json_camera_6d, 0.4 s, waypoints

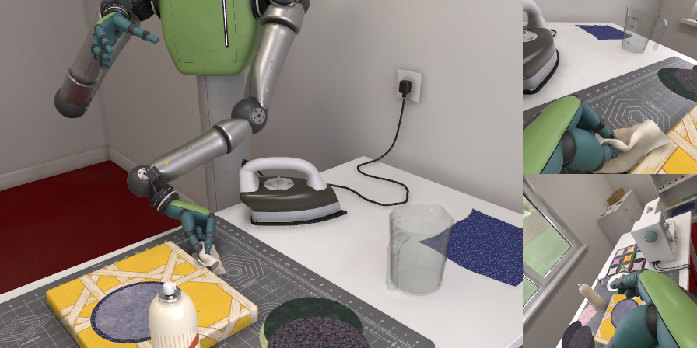R -276 -274 1148, 73 54 -42, -66 39 -64, 96, tips 15 -12 123, 21 106 124, 4 106 125, -13 107 122, -28 104 102. L -125 173 1192, 23 91 -33, -96 15 -25, 0, tips 10 -40 125, 17 -50 125, 6 -46 63, -10 -44 56, -22 -42 51. Camera 661, -4 -91 -41
{"right": {"position": [-0.276, -0.274, 1.148], "rotation": [0.182, -0.745, -0.642, -0.664, 0.389, -0.639], "gripper": 0.096, "thumb": [0.015, -0.012, 0.123], "index": [0.021, 0.106, 0.124], "middle": [0.004, 0.106, 0.125], "ring": [-0.013, 0.107, 0.122], "little": [-0.028, 0.104, 0.102]}, "left": {"position": [-0.125, 0.173, 1.192], "rotation": [0.179, -0.377, -0.909, -0.957, 0.147, -0.249], "gripper": 0.000, "thumb": [0.010, -0.040, 0.125], "index": [0.017, -0.050, 0.125], "middle": [0.006, -0.046, 0.063], "ring": [-0.010, -0.044, 0.056], "little": [-0.022, -0.042, 0.051]}}

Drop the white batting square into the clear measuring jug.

{"right": {"position": [-0.276, -0.274, 1.147], "rotation": [0.181, -0.745, -0.642, -0.664, 0.389, -0.639], "gripper": 0.096, "thumb": [0.015, -0.012, 0.123], "index": [0.021, 0.106, 0.124], "middle": [0.004, 0.106, 0.125], "ring": [-0.013, 0.107, 0.122], "little": [-0.028, 0.104, 0.102]}, "left": {"position": [-0.099, 0.062, 1.136], "rotation": [0.174, -0.355, -0.918, -0.962, 0.140, -0.236], "gripper": 0.000, "thumb": [0.020, -0.082, 0.101], "index": [0.025, -0.011, 0.098], "middle": [0.006, -0.045, 0.063], "ring": [-0.010, -0.044, 0.056], "little": [-0.022, -0.043, 0.050]}}
